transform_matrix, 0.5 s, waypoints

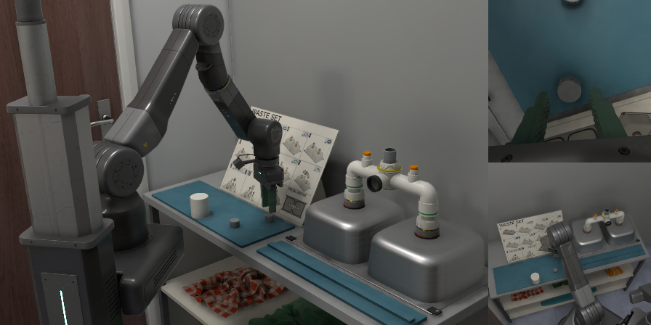R 469 -285 59, -1 0 -100, 82 57 0, 41. Base. Camera -1185 -648 781, 91 24 -33, 24 -97 -5
matrix: -0.574 0.819 -0.006 0.469 0.819 0.574 0.000 -0.285 0.003 -0.005 -1.000 0.059; gripper: 0.041
base: 0.000 0.000 0.000

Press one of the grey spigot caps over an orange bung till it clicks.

matrix: -0.569 0.822 -0.001 0.469 0.822 0.569 0.002 -0.285 0.002 0.000 -1.000 0.027
